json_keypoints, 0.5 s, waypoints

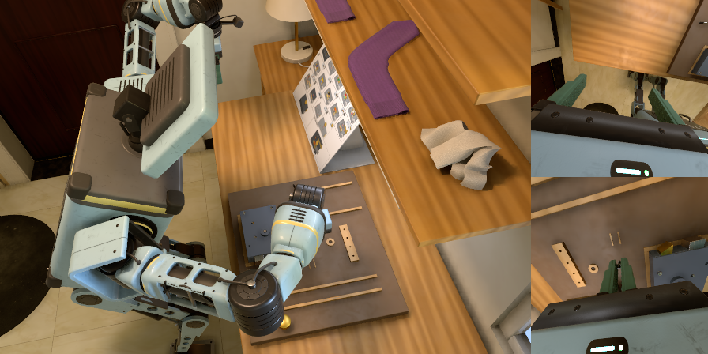R 503 -159 89, 1 0 -100, -100 -5 -1, 8. L 317 364 324, 0 0 -100, 0 -100 0, 110. Base. Camera 383 -764 1152, 2 63 -78, 99 -13 -7
{"right": {"points": [502.4, -159.2, 208.9, 517.1, -158.6, 89.0, 489.2, -160.1, 88.8]}, "left": {"points": [316.6, 364.6, 444.1, 316.5, 299.5, 324.2, 316.6, 429.5, 324.1]}, "base": [0.0, 0.0, 0.000]}

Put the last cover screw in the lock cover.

{"right": {"points": [385.5, -131.8, 205.3, 398.1, -131.2, 85.3, 373.3, -132.6, 85.3]}, "left": {"points": [316.7, 364.8, 444.1, 316.7, 299.8, 324.2, 316.8, 429.8, 324.1]}, "base": [-0.2, -0.3, 0.000]}
